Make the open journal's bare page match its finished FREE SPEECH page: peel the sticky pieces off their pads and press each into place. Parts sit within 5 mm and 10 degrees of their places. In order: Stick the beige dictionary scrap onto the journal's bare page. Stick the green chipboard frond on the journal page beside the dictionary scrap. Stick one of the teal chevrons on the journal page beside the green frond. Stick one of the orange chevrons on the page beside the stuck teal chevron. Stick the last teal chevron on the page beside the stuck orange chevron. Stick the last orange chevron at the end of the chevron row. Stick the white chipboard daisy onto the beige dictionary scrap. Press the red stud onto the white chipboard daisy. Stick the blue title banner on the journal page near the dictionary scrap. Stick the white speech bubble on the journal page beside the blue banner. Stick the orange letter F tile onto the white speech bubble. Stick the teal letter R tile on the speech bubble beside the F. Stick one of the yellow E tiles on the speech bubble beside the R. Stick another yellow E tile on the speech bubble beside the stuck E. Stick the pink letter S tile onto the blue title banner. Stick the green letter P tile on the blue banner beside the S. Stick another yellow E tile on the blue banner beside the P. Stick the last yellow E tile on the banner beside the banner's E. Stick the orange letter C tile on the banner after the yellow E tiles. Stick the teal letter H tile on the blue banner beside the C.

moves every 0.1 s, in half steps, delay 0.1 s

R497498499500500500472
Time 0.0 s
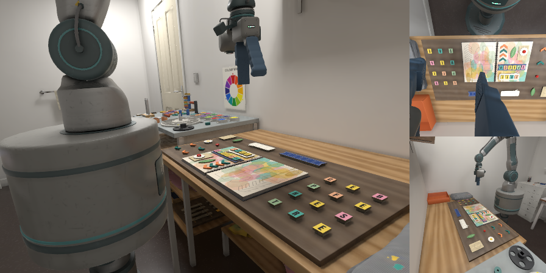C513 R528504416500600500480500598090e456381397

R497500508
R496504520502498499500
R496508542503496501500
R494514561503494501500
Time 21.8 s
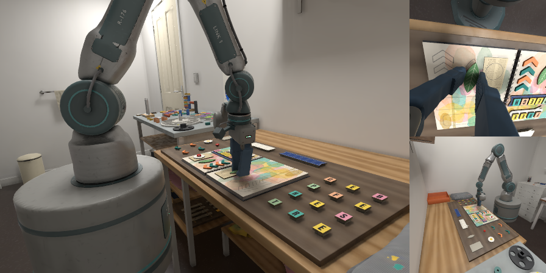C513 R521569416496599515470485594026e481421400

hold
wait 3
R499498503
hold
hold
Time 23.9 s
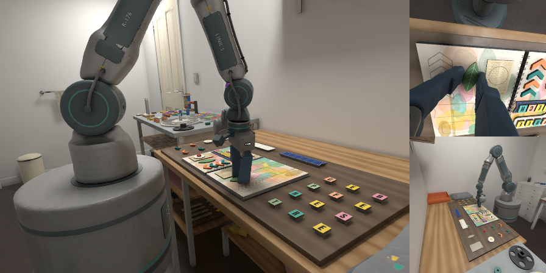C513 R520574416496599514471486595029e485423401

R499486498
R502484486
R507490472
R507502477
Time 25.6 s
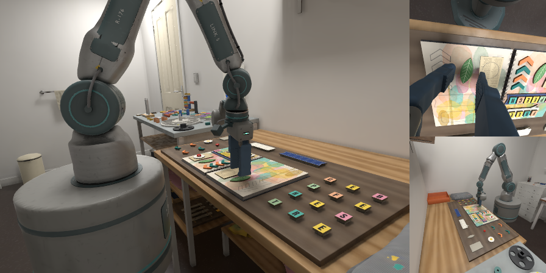C513 R518566423496599514469485594046e476419404

R461494603503494501500
R462496605503494501500
R462496605503494501500
R462496605503494501500
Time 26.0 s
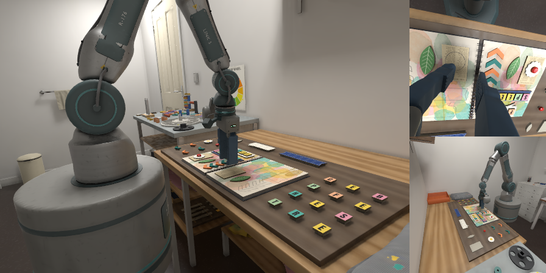C513 R511566444495599514465486593046e472419415

R462498605503494501500
R462500605503494501500
R461500603503494501500
R463502602504494500500
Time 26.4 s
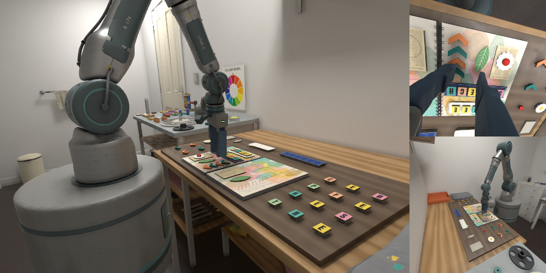C513 R504566463495599513462486591046e470421423

R464502604504494500500
R464504604504494503500
R464504604504494503500
R463508602503492501500
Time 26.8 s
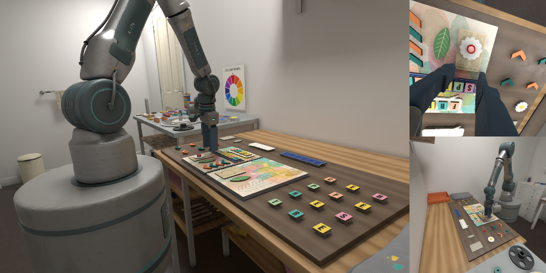C513 R497567485494599514458485589046e467424434

R465508597503492501500
R470510584503494501500
R478508564503496501500
R485506543503496501500
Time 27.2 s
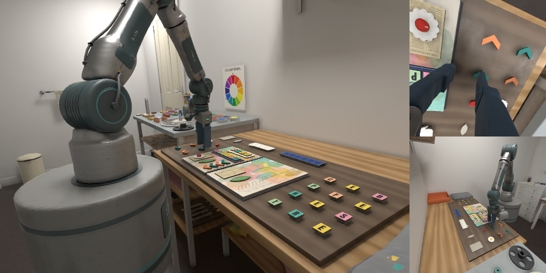C513 R490569504493599514454484587046e465430445

R490504525
hold
hold
R499498498
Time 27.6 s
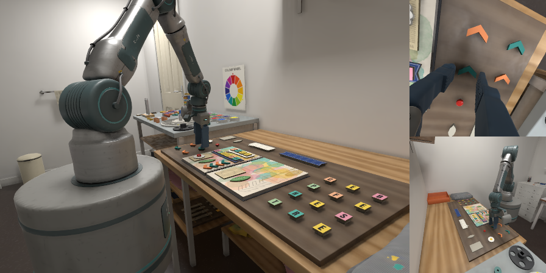C513 R488571511492599515452483586046e465433449

hold
hold
R500506500502498499500
R500516500
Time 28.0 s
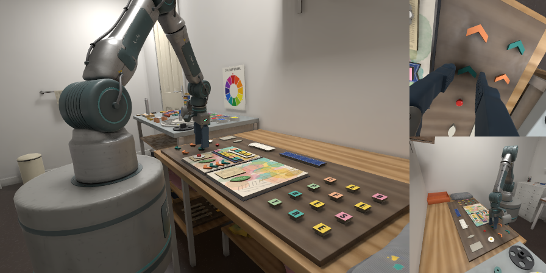C513 R488571511492599515452483586046e465433449

R500520500
R499516498
R501508497
R500502496
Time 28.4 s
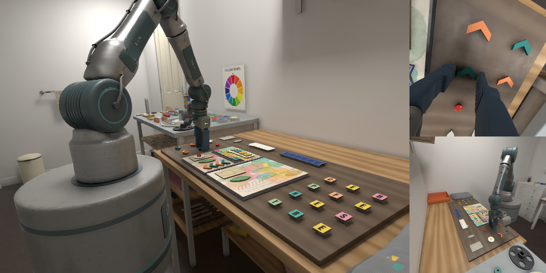C513 R488575511492598515451483586046e466435451

hold
hold
R499498498500500500489
hold
hold
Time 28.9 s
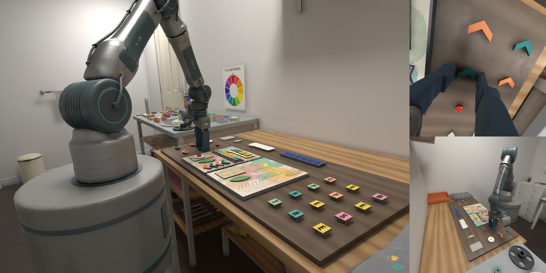C513 R489575511492598515452483586046e466435452

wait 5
R498496496
hold
R498496496
hold
hold
R500496496
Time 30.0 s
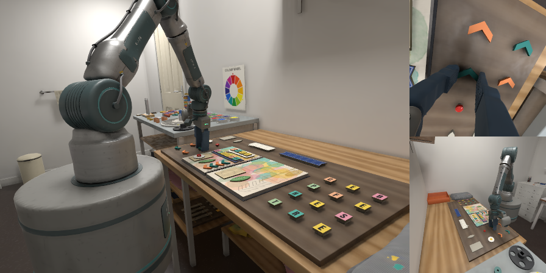C513 R489575511492598515452483586039e466435452

R503494492
R504486489
R506478484499500498500
R513472467
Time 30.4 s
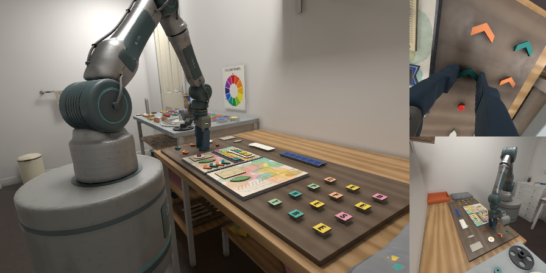C513 R489574510492598515451483586039e466434451

R525470446497500499500
R536472423
R543476406497500499500
R548480397
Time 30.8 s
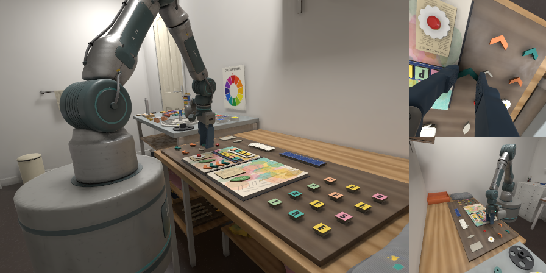C513 R495568498492599515451484586039e467429443

R549484394496500497500
R547490395
R547492395495500498500
R549494394
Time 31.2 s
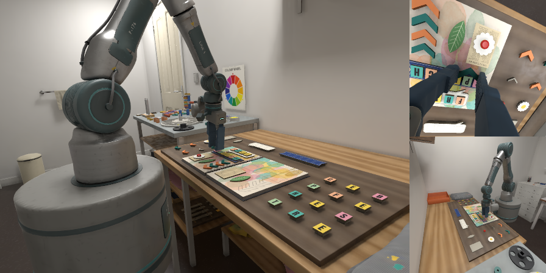C513 R505566476493599514451485586038e471424431

R549494394
R549498394496500497500
R549498396
R549500396
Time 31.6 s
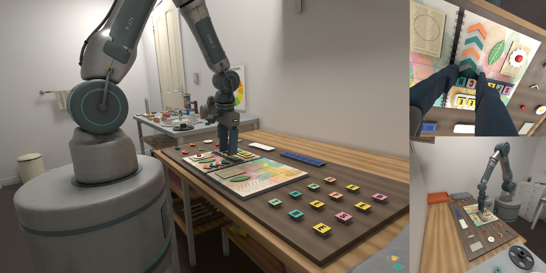C513 R515565455494599512451486586038e475422420

R549500396495500498500
R549502394
R549504394
R549508396496500497500
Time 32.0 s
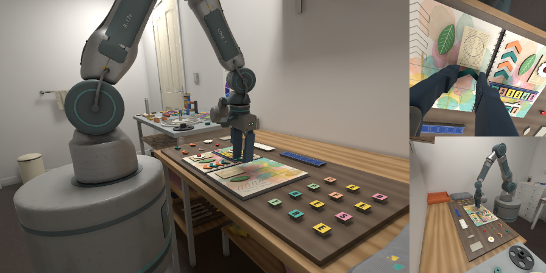C513 R525566434495599511451488586038e480422410

R548510401
R541510415
R532510433
R521508456495500498500
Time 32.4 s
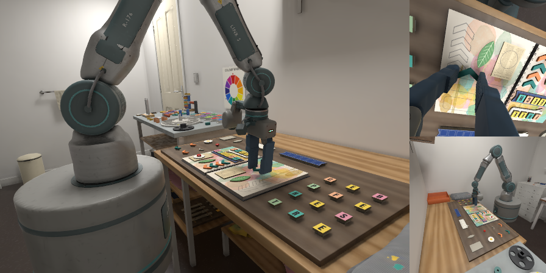C513 R534568415495599510451489586038e485423401

R512506474
R504502489
hold
hold
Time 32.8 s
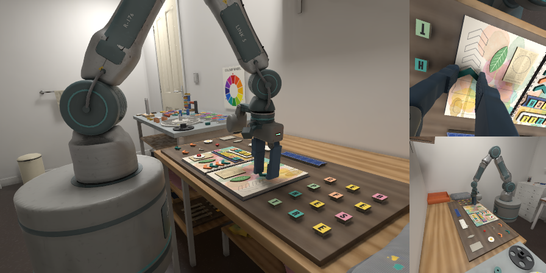C513 R536569410496600508451491587038e488425399

hold
hold
hold
R498498501
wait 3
R498510501
R498520501
R500522500
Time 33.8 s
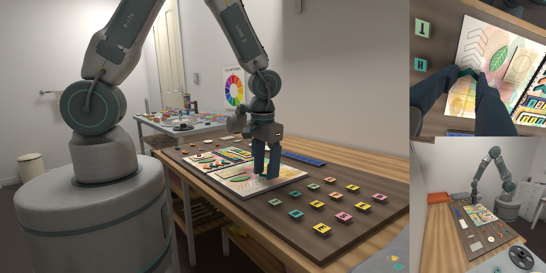C513 R536570411496600508451491587038e489425399

R500516500500502500500
R497508499
R497504499500500500510
R497500499500500500504
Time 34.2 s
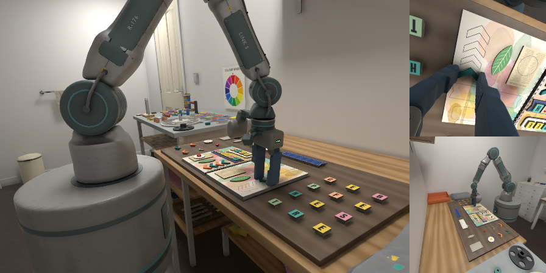C513 R536574411496600508452491587038e492427399

hold
hold
hold
hold
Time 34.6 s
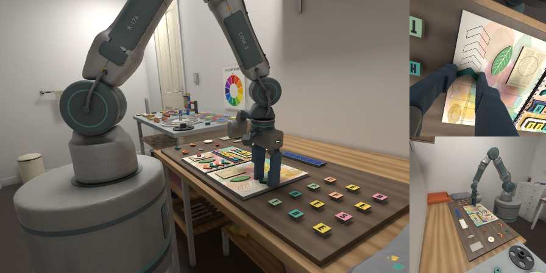C513 R536574411496600508452491587042e492427400

hold
R498490501
R498482496
R497482475
R495492453
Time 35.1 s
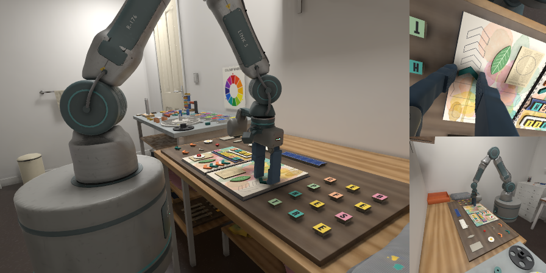C513 R536572410496600508452491587042e491427399

R497504462
R498512483
R499518498
R498522501
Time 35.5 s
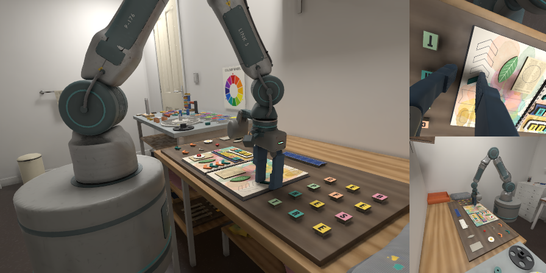C513 R536573404496600508452491587042e491427396

hold
R498522501
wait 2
R498494501
R498468505500500500503
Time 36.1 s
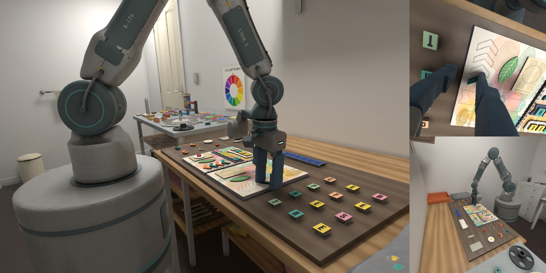C513 R536573404496600508452491587042e492427396

R489458523
R474464544
R463480569
R458486587
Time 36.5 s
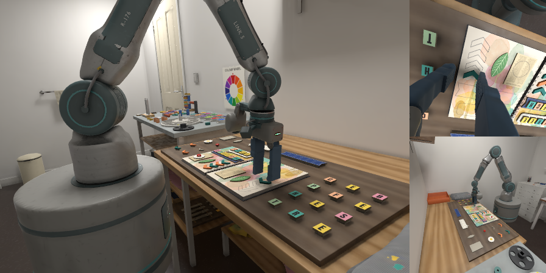C513 R534567408496600508452491587045e486423397

R452490599503500501500
R451492601
R451494601504500503500
R451494601
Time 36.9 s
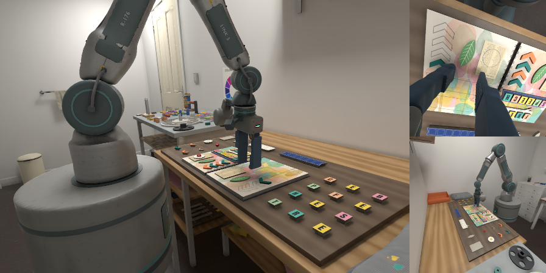C513 R525566427496600508452490587045e480421407

R451496601
R451498601504500500500
R451498601505500502500
R451498601
